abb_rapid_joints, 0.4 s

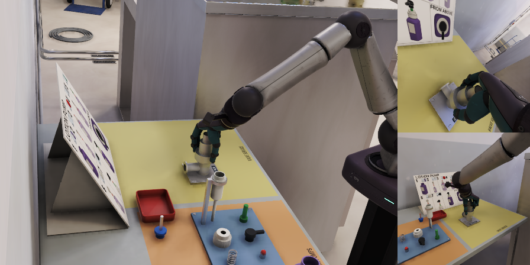R joints 44 36 31 89 -63 61 102, 535 -289 74, 0 1 -100, 6 -100 -1, 51, tips 15 13 125, 24 79 125, 6 79 125, -10 40 61, -21 40 55. Torso joints 619. Base. Camera 1341 668 821, -55 -68 -48, -81 57 11
MoveAbsJ [43.5,36.3,31.4,89.5,-63.1,60.6,101.8], vmax, fine, tool0;
g_MoveTo 51.4;
Set_thumb [15.2,12.7,124.7];
Set_index [23.9,79.0,125.2];
Set_middle [5.9,79.2,125.2];
Set_ring [-9.8,40.2,61.1];
Set_little [-20.8,40.4,55.1];
Set_torso [619.3];
Set_base [0.0,0.0,0.0];

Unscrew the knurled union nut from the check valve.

MoveAbsJ [71.1,36.8,51.5,99.0,-60.3,28.5,42.2], vmax, fine, tool0;
g_MoveTo 37.7;
Set_thumb [14.2,20.1,123.6];
Set_index [23.1,73.7,124.9];
Set_middle [6.1,75.0,124.3];
Set_ring [-9.8,40.7,57.6];
Set_little [-20.8,40.6,52.5];
Set_base [0.0,-0.2,0.0];
